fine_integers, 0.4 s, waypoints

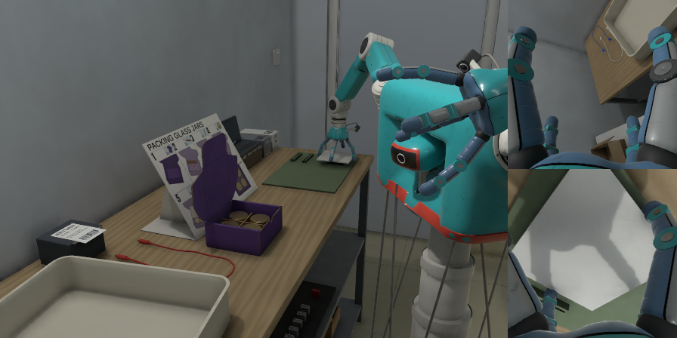R 30 -756 34, 1 -1 -100, 55 83 0, 126, tips 0 -98 106, 67 0 123, 0 97 107, -73 0 122. L 367 432 448, 89 -27 -37, -39 -86 -32, 126, tips 0 73 123, 73 0 123, 0 -73 123, -73 0 123. Base. Camera 629 925 584, -14 -94 -32, -99 16 -3
3026,-75567,3365,8983,29941,-116,12610,0,-9790,10553,6705,0,12350,0,9729,10697,-7286,0,12172,36657,43190,44758,-24372,8114,-17474,12610,0,7273,12312,7281,0,12308,0,-7280,12308,-7278,0,12309,0,0,0

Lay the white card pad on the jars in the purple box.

4232,-74525,6972,8873,30063,-83,12610,0,-9808,10538,5947,0,12529,0,9821,10603,-6604,0,12400,36656,43195,44757,-24371,8114,-17477,12610,0,7274,12311,7281,0,12307,0,-7282,12307,-7282,0,12307,3,-2,0
